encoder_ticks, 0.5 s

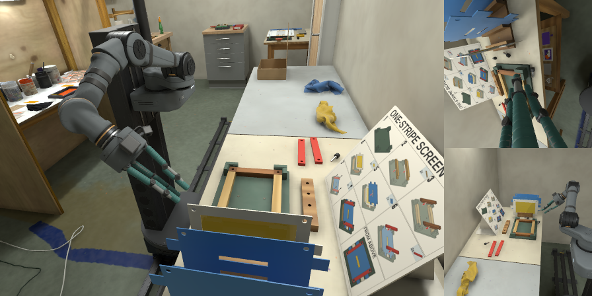R joints 36 62 59 64 23 85 -85, 334 -567 137, 71 0 -71, -61 -52 -60, 30. Torso joints 771. Base. Camera 586 -1038 572, -22 83 -52, 97 22 -7
2455,2750,2723,2774,2306,3019,1079,30,771,0,0,2048

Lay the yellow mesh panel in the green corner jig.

2467,2736,2732,2761,2302,3023,1086,30,771,1,-28,2048
